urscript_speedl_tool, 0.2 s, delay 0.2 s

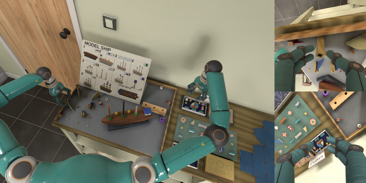R 389 793 519, 0 100 1, -57 -1 82, 29, tips 0 -24 145, 12 23 147, -12 23 147. L -371 960 545, 29 95 -14, 50 -2 87, 27, tips 0 23 146, 12 -21 147, -12 -22 147. Base. Camera 1839, 6 83 55, 100 -8 0

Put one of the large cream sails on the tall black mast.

speedl(in_tool([0.000, 0.000, 0.000, 0.00, 0.00, 0.00]), a=5) # right
rq_move(196) # right
set_thumb([0.000, 0.000, 0.000]) # right
set_index([0.000, 0.000, 0.000]) # right
set_middle([0.000, 0.000, 0.000]) # right
speedl(in_tool([0.000, 0.000, 0.000, 0.00, 0.00, 0.00]), a=5) # left
rq_move(218) # left
set_thumb([0.000, -0.025, -0.002]) # left
set_index([0.000, 0.028, -0.003]) # left
set_middle([0.000, 0.026, 0.003]) # left
set_base([0.000, 0.000, 0.00])
